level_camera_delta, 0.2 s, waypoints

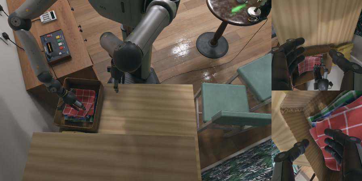R -381 1155 356, 45 85 -28, -73 53 43, 34, tips 0 -27 145, 23 25 147, 0 25 146, -23 25 146. L -128 996 438, -4 93 -37, -11 -37 -92, 55, tips 0 37 145, 23 -36 147, 0 -36 147, -23 -36 146. Base. Camera 2008, -2 93 38, 100 3 0

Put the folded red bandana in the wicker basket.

R499507496500500500499t500499500i500500500m500500500r500500500 L500500500500500500501t500500501i500501500m500499500r500500501 B500500499
